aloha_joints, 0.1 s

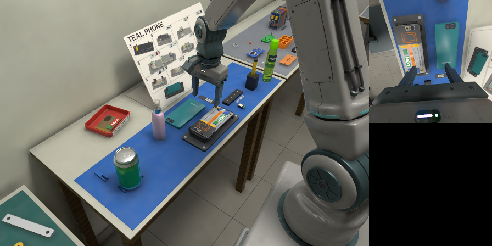R joints 24 26 -6 113 4 41 -117, 464 -218 817, 1 0 -100, 100 -10 1, 73. Torso joints 404. Base. Camera 120 431 1359, 41 -62 -67, -84 -55 0
[0.418, 0.453, -0.097, 1.975, 0.073, 0.712, -2.034, 0.66, 0.404, 0.000, 0.000, 0.000]

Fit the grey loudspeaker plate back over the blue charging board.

[0.486, 0.555, -0.092, 1.825, 0.078, 0.760, -2.095, 0.66, 0.404, 0.000, 0.000, 0.000]
